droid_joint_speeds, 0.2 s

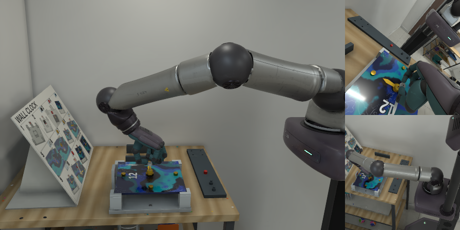R joints -17 78 -56 58 -139 -101 -30, 552 -84 930, -1 0 -100, -100 0 1, 4, tips 18 33 106, 18 59 108, 7 45 62, -10 43 56, -22 42 51. Torso joints 775. Base. Camera 599 789 1352, -12 -95 -28, -99 11 4

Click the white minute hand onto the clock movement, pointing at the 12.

[0.00, 0.00, 0.00, 0.00, 0.00, 0.00, 0.00, 1.00, 0.000, 0.000, 0.000, 0.000, 0.000, 0.000, 0.000, -0.002, 0.005, 0.000, 0.000, 0.000, 0.000, 0.000, 0.000, 0.000, 0.000, 0.000, 0.00]
